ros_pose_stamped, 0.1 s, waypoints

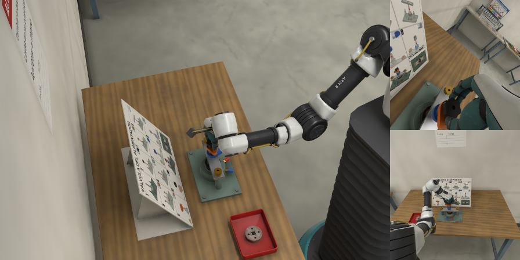R 511 -365 178, 0 0 -100, -25 -97 0, 29, tips 13 24 124, 24 69 125, 6 68 125, -10 43 56, -22 42 51. Base. Camera 1062 681 1562, -28 -61 -74, -88 48 -5
pose: {position: {x: 0.5113, y: -0.3652, z: 0.1785}, orientation: {x: 0.992, y: -0.125, z: 0.001, w: 0.002}}
gripper: {position: 0.0288}
thumb: {thumb_x: 0.0131, thumb_y: 0.0245, thumb_z: 0.1242}
index: {index_x: 0.0240, index_y: 0.0686, index_z: 0.1253}
middle: {middle_x: 0.0060, middle_y: 0.0679, middle_z: 0.1245}
ring: {ring_x: -0.0105, ring_y: 0.0426, ring_z: 0.0558}
little: {little_x: -0.0220, little_y: 0.0422, little_z: 0.0509}
base: {forward: 0.0000, left: 0.0000, turn_left: 0.000}

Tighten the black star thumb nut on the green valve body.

pose: {position: {x: 0.5131, y: -0.3661, z: 0.1785}, orientation: {x: 0.992, y: -0.127, z: -0.001, w: 0.003}}
gripper: {position: 0.0138}
thumb: {thumb_x: 0.0152, thumb_y: 0.0305, thumb_z: 0.1226}
index: {index_x: 0.0236, index_y: 0.0657, index_z: 0.1244}
middle: {middle_x: 0.0060, middle_y: 0.0659, middle_z: 0.1235}
ring: {ring_x: -0.0098, ring_y: 0.0420, ring_z: 0.0561}
little: {little_x: -0.0212, little_y: 0.0413, little_z: 0.0514}
base: {forward: 0.0002, left: 0.0006, turn_left: 0.000}
